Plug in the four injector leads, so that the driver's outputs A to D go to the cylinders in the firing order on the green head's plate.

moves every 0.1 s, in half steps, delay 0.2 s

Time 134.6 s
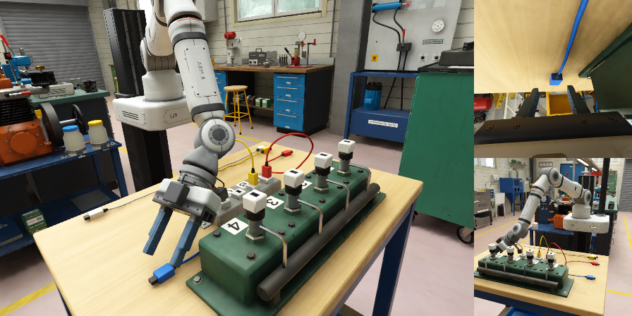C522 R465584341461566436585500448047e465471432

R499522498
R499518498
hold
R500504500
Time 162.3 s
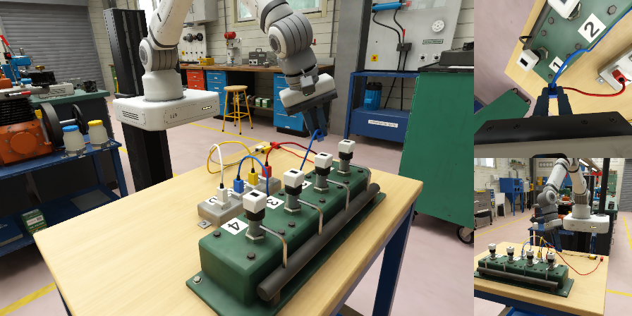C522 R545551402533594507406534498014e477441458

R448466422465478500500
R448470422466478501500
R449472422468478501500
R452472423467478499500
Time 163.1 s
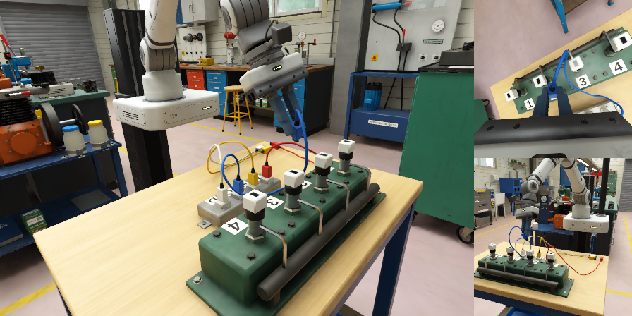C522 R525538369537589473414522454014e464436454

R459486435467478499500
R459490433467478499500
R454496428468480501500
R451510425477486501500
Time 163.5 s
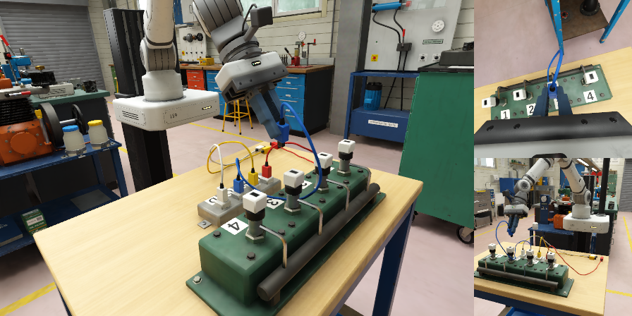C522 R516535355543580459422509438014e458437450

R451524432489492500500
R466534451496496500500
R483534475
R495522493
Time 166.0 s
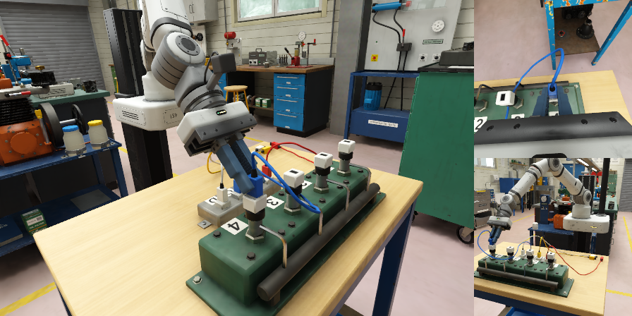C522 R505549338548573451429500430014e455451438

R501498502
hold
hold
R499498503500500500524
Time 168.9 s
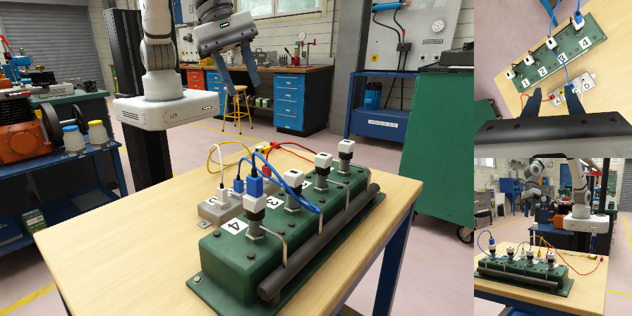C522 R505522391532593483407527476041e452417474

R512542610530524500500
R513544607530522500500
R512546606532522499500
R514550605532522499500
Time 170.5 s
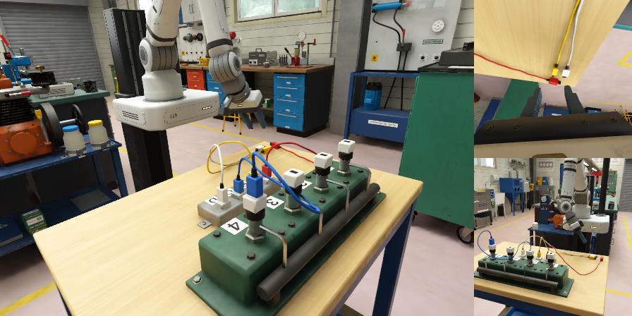C522 R516565472541581542420509559041e474430468

R511564545515512500500
R507552527
R503532512502500499500
R502514504
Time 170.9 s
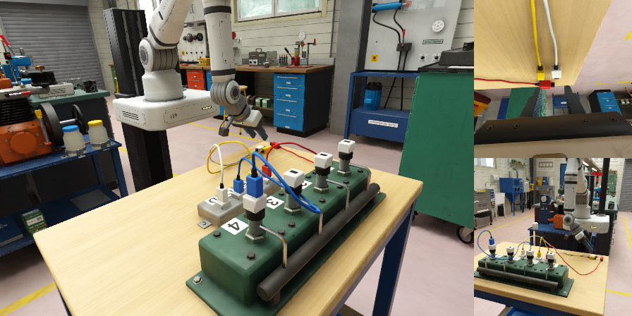C522 R518579483545575549427500569041e484443462

hold
hold
hold
R498510505500500500488
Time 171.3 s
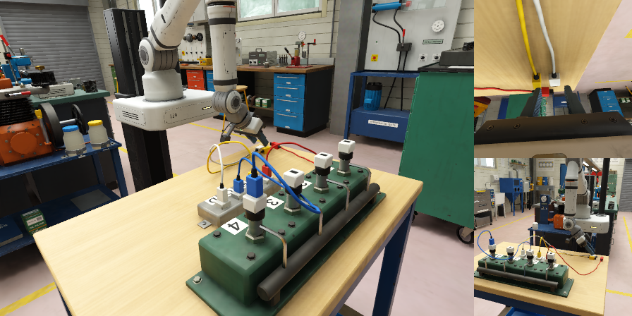C522 R519582484546574549427500568041e485445461

R498522510
R498530510
R497536508500500500461
R493538509
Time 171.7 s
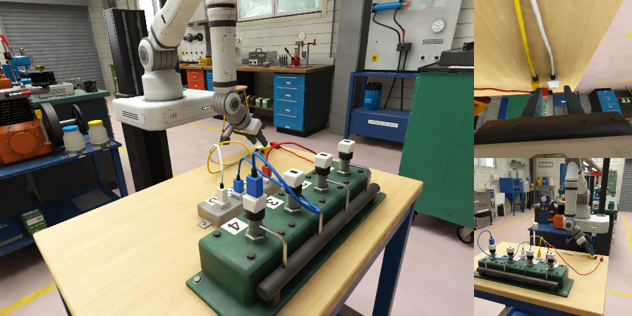C522 R519583484548573549427502568030e486446460

R500534500
R503502497500500500500
R503504497498500501503
hold
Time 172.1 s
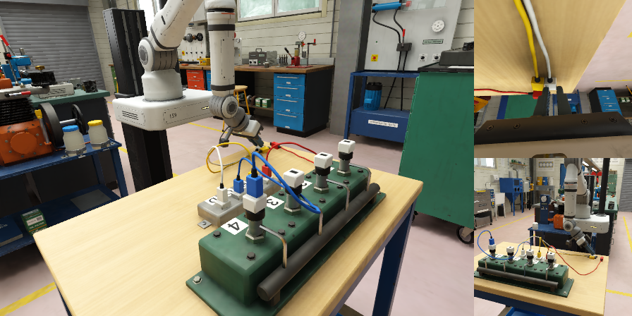C522 R517584485549572549427503568000e486448458

hold
hold
R502502499
R501500502
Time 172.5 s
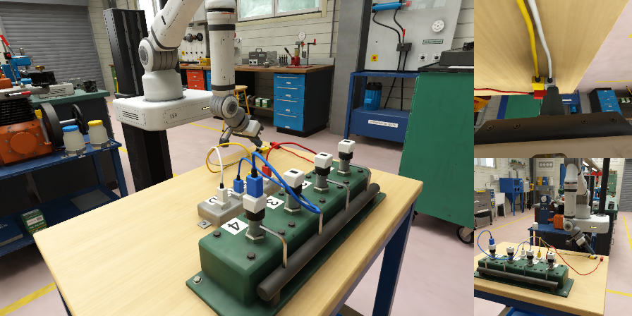C522 R518584485549572549427503568004e486448459

hold
hold
R500500500
R497500497500500500505
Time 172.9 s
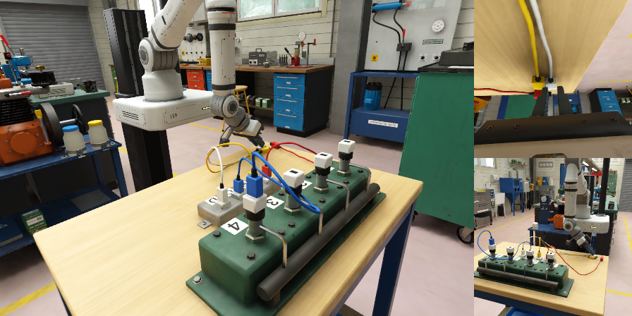C522 R518584485548573549427503568015e487448459

R492496491501502502500
R485494485502506504500
R481496482500508504500
R480502484500506504500
R484510487
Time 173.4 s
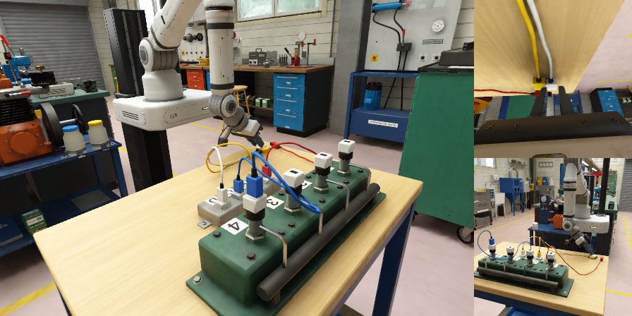C522 R516583483548573548428501570020e484446458

R488518492501502502500
R494522496
R497520497500500500540
R499512498500500500540
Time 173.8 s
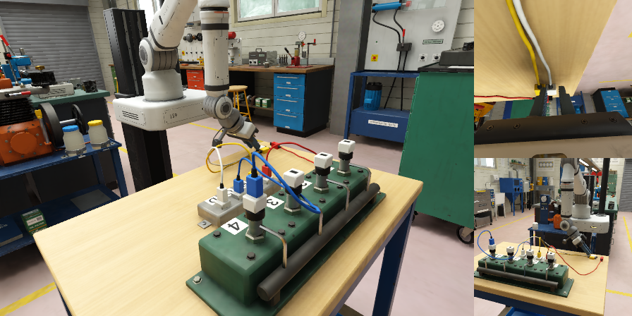C522 R513586481548574547430500572020e483449455

R499506498498500501540
R502504499498500501540
R503504501501500502540
R502504499501500502540
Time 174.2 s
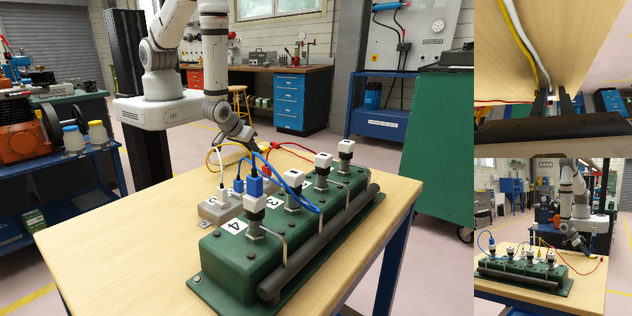C522 R513587480548574547430501571020e483450454

R500504500499500503540
hold
hold
hold
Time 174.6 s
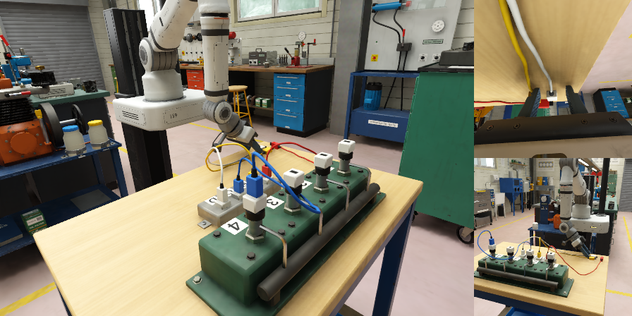C522 R513588480548574547430500571055e483450454

hold
hold
R502496504
R504482505502500499500
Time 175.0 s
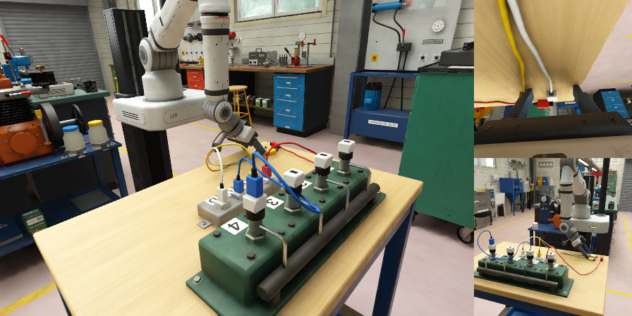C522 R513588480548574547430500571072e483450454

R509470505503500497468
R514470507506500493500
R519478514509500490500
R521488515509500490500
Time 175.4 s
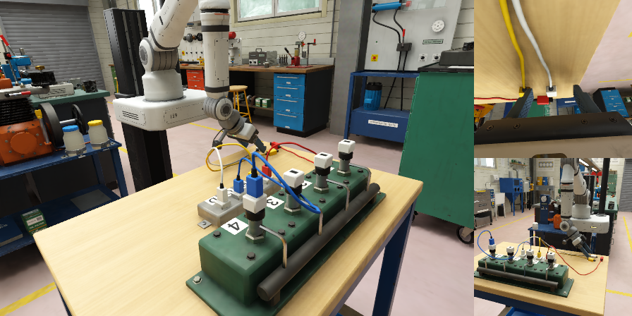C522 R514584481549573548430500571067e482447456

R519496514508500492500
R512498508505500496500
hold
hold
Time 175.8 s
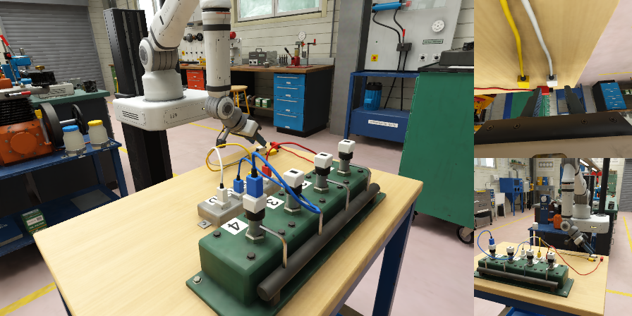C522 R518582484553567552430500571040e484449456

R502512504500502500494
R507524506
R507530506502502499500
R503526503
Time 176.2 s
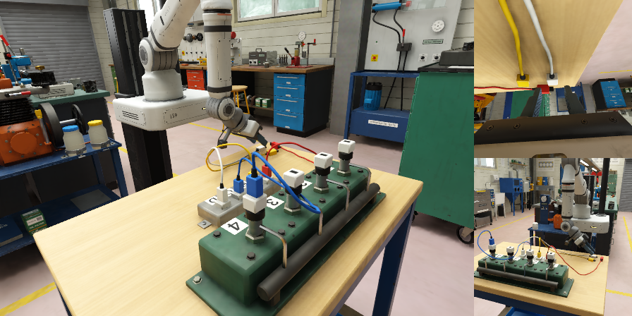C522 R518583484553567552431500572035e486451455

R501516502
hold
hold
R500500500498500501466
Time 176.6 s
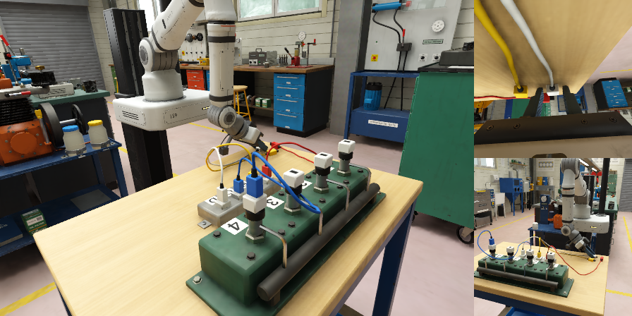C522 R519587485554566552431500572034e488455454

hold
hold
hold
hold
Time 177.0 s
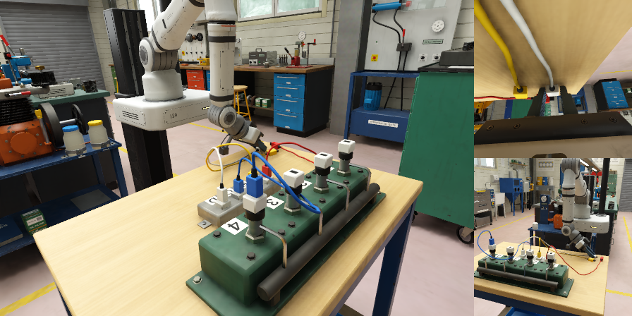C522 R519587485554567551431500572020e488455454

hold
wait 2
R500478496496500502500
R501456487492500508500
R502446475485500515500
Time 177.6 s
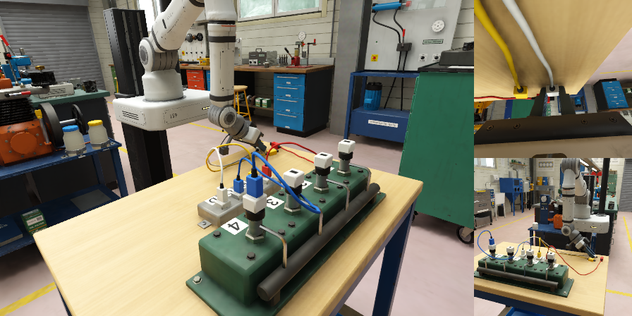C522 R519586484554567551431500572020e487453455

R503446466479500522500
R506448454476500525500
R507450445475500528500
R509452435473500529500
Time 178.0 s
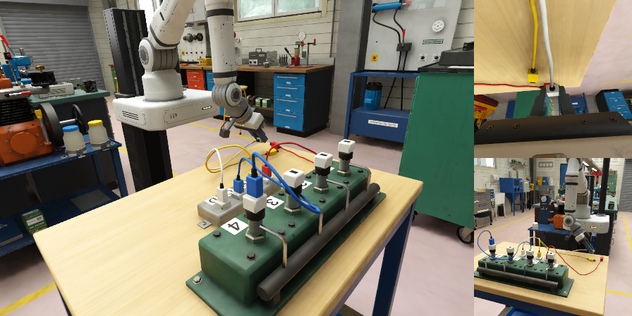C522 R520575478543580541431500572020e481436466

R513452427473500529500
R514452420473500529500
R513452414472500527500
R516454409472500527500
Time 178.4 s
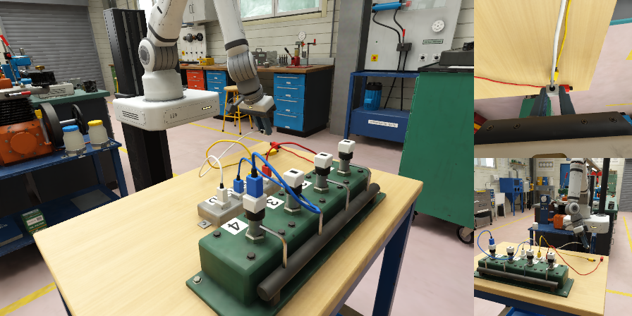C522 R523565463526593525431500572020e477426476

R516456404473502529500
R516458400473502529500
R517458397473500529500
R516460395471500530500
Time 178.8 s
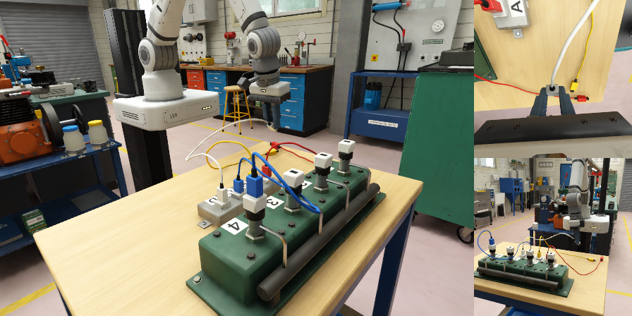C522 R526556444507600507431500572020e477425479

R516462395471500530500
R517466397473500529500
R517468397473500529500
R518470399473500529500
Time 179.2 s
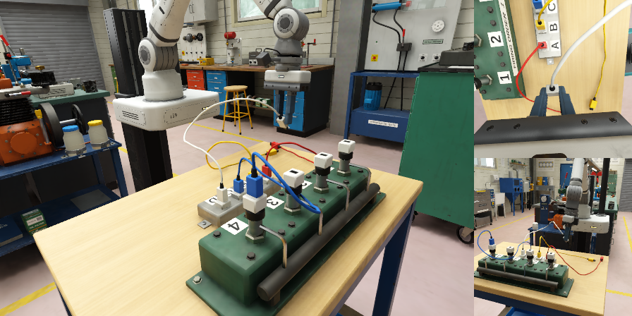C522 R531548422487598487430500572020e482430475

R517472402473500529500
R515476407472500527500
R514480409472500527500
R515482411473500529500
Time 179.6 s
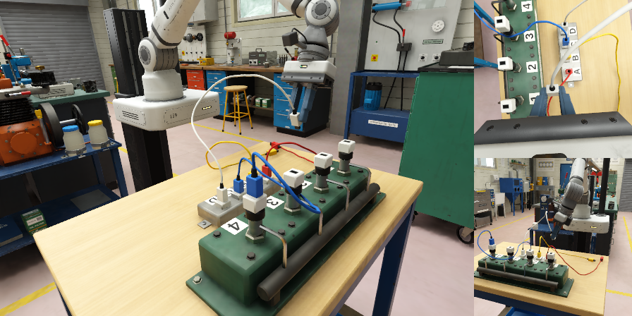C522 R534542401469590469431500572020e490441470

R517486412475500528500
R520496413481498521500
R520506418488498512500
R513518438
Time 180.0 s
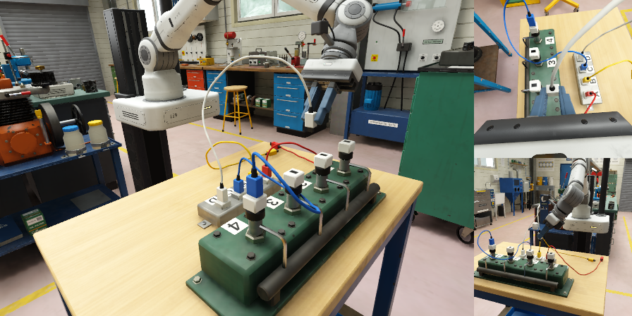C522 R538539383454576455430500572020e498457463

R507524465
R503516486
hold
hold
